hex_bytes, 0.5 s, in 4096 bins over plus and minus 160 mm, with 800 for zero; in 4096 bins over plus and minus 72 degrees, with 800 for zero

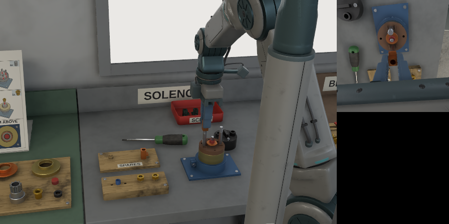R 115 575 1039, 0 100 0, 19 0 -98, 15. Base. Camera 730, 1 47 88, 100 -3 0

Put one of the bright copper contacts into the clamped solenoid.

7FD7FD87D800800800FFF800800800
